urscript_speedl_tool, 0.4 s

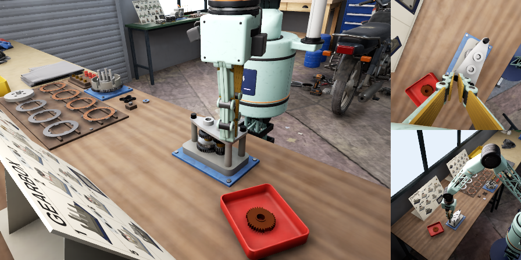R 65 297 507, 0 100 0, 42 0 91, 12. Base. Camera 1245, -2 50 86, 100 3 0

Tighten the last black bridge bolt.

speedl(in_tool([0.000, 0.000, 0.000, 0.01, 0.01, 1.44]), a=5)
rq_move(223)
set_base([0.000, 0.000, 0.000])
